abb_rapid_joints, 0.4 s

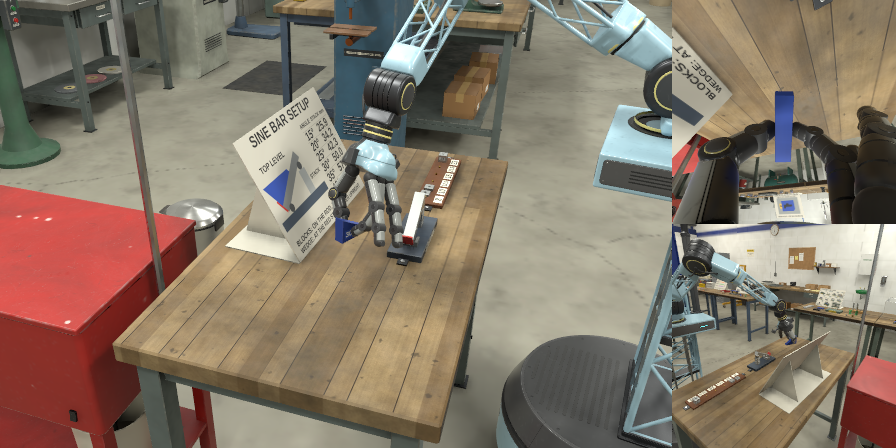R joints -2 55 56 102 -58 30 -78, 596 556 133, 9 43 -90, -95 30 5, 15, tips 0 -21 175, 30 103 173, 0 17 178, -30 102 173. Torso joints 577. Camera 106 1590 782, 39 -78 -49, -89 -46 1
MoveAbsJ [-2.3,55.1,55.9,101.7,-58.5,29.6,-77.8], vmax, fine, tool0;
g_MoveTo 15.1;
Set_thumb [0.0,-21.4,175.2];
Set_index [30.3,102.6,173.3];
Set_middle [0.0,16.9,177.8];
Set_ring [-30.3,102.4,173.1];
Set_torso [577.3];

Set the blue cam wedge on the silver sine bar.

MoveAbsJ [7.5,55.4,65.0,106.9,-53.8,40.2,-95.6], vmax, fine, tool0;
g_MoveTo 0.4;
Set_thumb [0.0,3.3,163.7];
Set_index [30.3,101.7,173.9];
Set_middle [0.0,-18.6,158.0];
Set_ring [-30.3,98.3,175.2];
